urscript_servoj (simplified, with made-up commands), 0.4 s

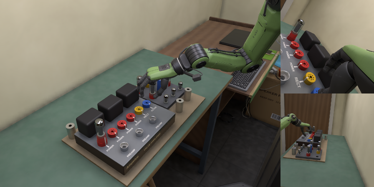R joints -14 26 130 -61 26, 453 -269 133, 34 -11 -94, 93 -12 35, 38, tips 15 20 124, 24 73 125, 7 73 125, -10 40 66. Torso joints 778. Base. Camera 635 435 653, -17 -80 -58, -98 21 -1
servoj([-0.2439, 0.4601, 2.2679, -1.0650, 0.4595])
rq_move(154)
set_thumb([0.015, 0.020, 0.124])
set_index([0.024, 0.073, 0.125])
set_middle([0.007, 0.073, 0.125])
set_ring([-0.010, 0.040, 0.066])
set_torso([0.778])
set_base([0.000, 0.000, 0.0000])

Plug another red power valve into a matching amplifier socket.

servoj([-0.4977, 0.8596, 2.2506, -0.7509, 0.8971])
set_index([0.024, 0.072, 0.125])
set_ring([-0.010, 0.041, 0.066])
set_base([0.000, 0.000, 0.0004])
